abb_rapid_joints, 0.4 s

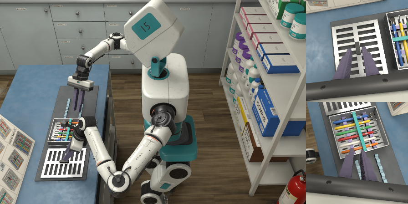R joints 84 39 -78 105 -91 70 -2, 495 -41 104, 19 46 -87, 92 -39 0, 18. L joints 69 57 -65 124 -122 89 62, 499 240 78, 49 1 -87, 1 -100 0, 28. Torso joints 355. Base. Camera 114 1128 1299, -1 -72 -70, -100 0 2
T_ROB_R: MoveAbsJ [84.3,38.7,-77.5,104.8,-91.3,69.9,-1.9], vmax, fine, tool0;
T_ROB_R: g_MoveTo 17.7;
T_ROB_L: MoveAbsJ [68.9,57.5,-64.7,124.1,-121.7,88.5,61.7], vmax, fine, tool0;
T_ROB_L: g_MoveTo 27.7;
Set_torso [355.1];
Set_base [0.0,0.0,0.0];

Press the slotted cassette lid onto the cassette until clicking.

T_ROB_R: MoveAbsJ [86.5,55.4,-75.8,123.8,-97.4,74.3,25.9], vmax, fine, tool0;
T_ROB_L: MoveAbsJ [68.1,56.1,-65.6,122.3,-124.0,87.7,62.3], vmax, fine, tool0;
